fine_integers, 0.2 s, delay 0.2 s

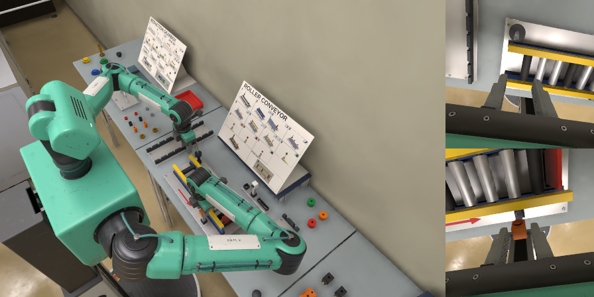R 364 -77 112, -1 0 -100, -1 -100 0, 34. L 461 182 180, 0 0 -100, -2 -100 0, 38. Base. Camera 79 -618 1217, 37 52 -77, 80 -60 -1
36394,-7724,11236,-31381,223,211,3385,46127,18162,18024,31404,-273,-22,3812,0,0,0

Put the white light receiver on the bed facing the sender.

40938,-11623,15839,-31071,3790,-54,5385,46128,18192,18018,31399,-271,-20,3812,2,4,2
